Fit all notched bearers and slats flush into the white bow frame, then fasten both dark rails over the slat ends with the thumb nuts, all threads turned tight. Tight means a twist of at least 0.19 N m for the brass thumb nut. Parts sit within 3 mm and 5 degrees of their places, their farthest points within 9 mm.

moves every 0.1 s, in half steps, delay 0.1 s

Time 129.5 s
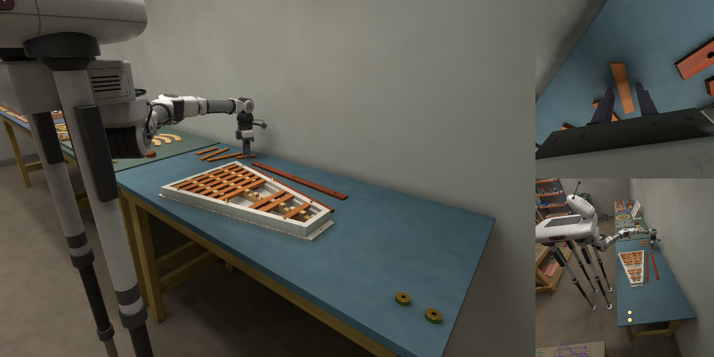C523 R473615590500600500530500405037e413546523

R500500500500500500500
hold
hold
hold
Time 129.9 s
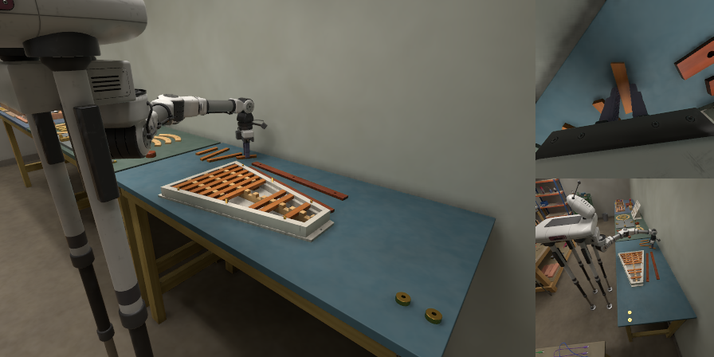C523 R473615590500600500530500405018e413546523

hold
hold
R500480500
R500458500
R501430498
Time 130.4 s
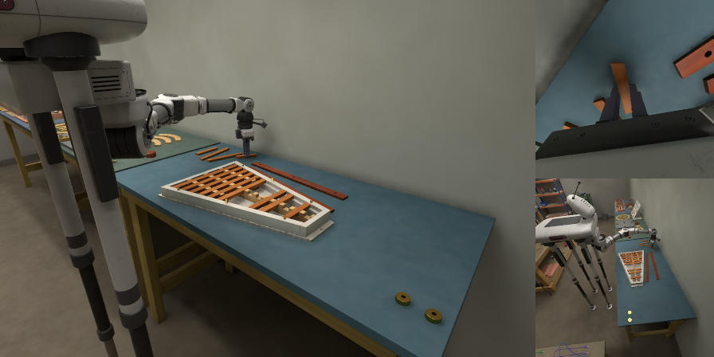C523 R473612590500600500530500405018e412544523

R502414490
R514414458500498500500
R527430422499494502500
R538458395499492502500
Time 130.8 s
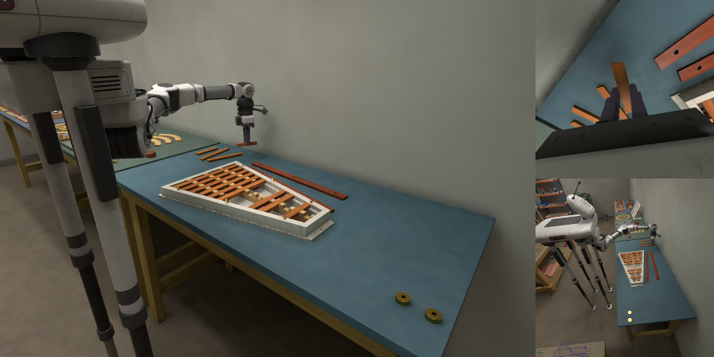C523 R475595582500600500531500405018e408535522

R542482381498490499500
R543498375498488499500
R544500375498486499500
R545502374498486499500
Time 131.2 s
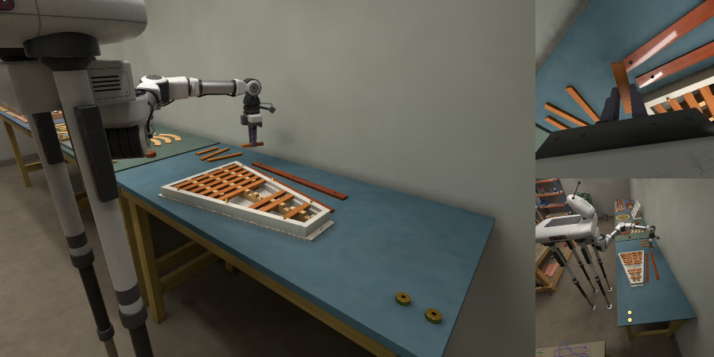C523 R484593557500600501539500408018e402530521

R545502374498486499500
R545502374498486499500
R544502375500486500500
R544502375500486500500
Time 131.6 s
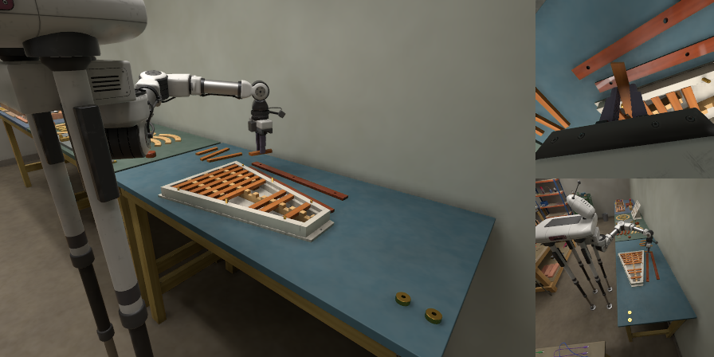C523 R493593532500600501548500412018e404526520

R544500375498484499500
R544500375498484499500e548492499
R544500375500486500500
R544500375500486500500
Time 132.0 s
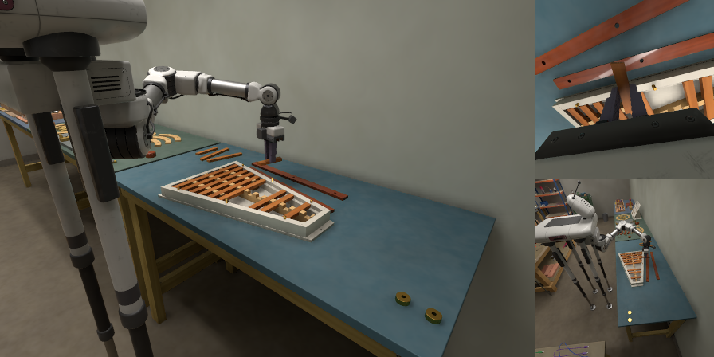C523 R502593506500600501557501418018e414523520

R544500375498486499500
R544502375498486499500
R544500377500486500500
R542500376500486500500
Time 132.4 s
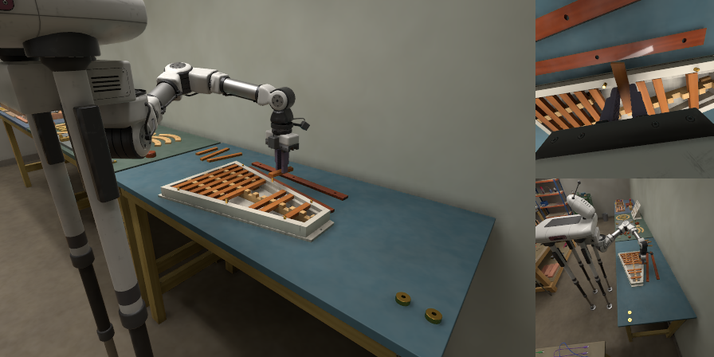C523 R511593481500600501565501424018e430520517

R544500375498486499500
R544500375498486499500
R543502379500488500500
R539508388500490500500
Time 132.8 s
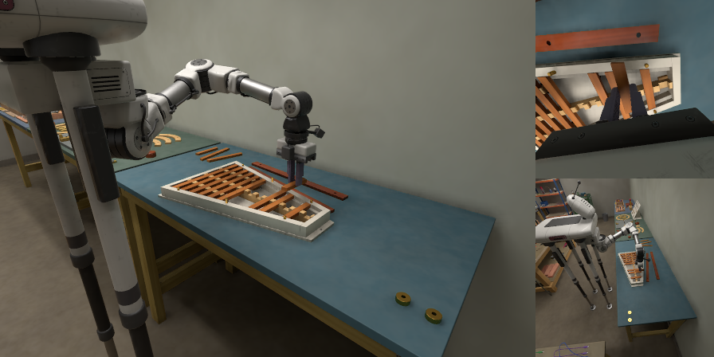C523 R520593456500600501572501431018e450518509

R533516401498492499500
R524528428498494499500
R516538457e541526480
R508538482
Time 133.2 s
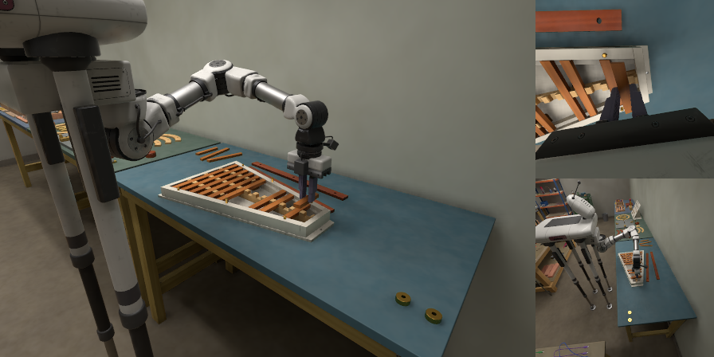C523 R526599440499600500575501434018e463520502

R502528494
R500514500
hold
hold
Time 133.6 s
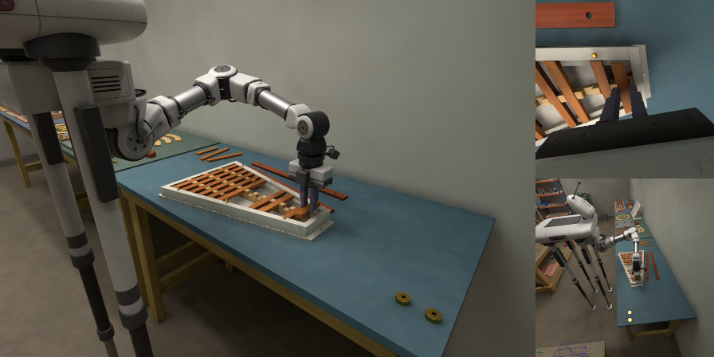C523 R526602439500600500575501434018e464523501

R500502500
R500506500
R500510500
R500514500
R500514500
